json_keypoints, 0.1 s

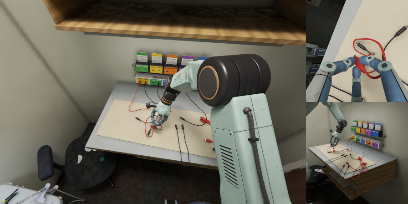R 419 256 919, -36 28 -89, 91 -9 -40, 12, tips 0 -12 147, 13 6 147, -13 6 147. Base. Head 8 50. Camera 46 221 1554, 64 9 -77, 14 -99 0
{"arm": {"points": [462.0, 221.6, 1025.6, 404.5, 257.2, 925.2, 433.8, 254.4, 912.6], "thumb": [0.0, -12.3, 146.9], "index": [13.5, 6.2, 147.4], "middle": [-13.4, 6.3, 147.4]}, "base": [0.0, 0.0, 0.000], "head": [0.141, 0.871]}

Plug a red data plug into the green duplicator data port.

{"arm": {"points": [467.3, 233.4, 1031.5, 420.7, 259.1, 923.5, 439.7, 259.8, 917.3], "thumb": [0.0, -12.4, 146.2], "index": [0.4, 4.6, 141.5], "middle": [0.4, 4.4, 141.5]}}
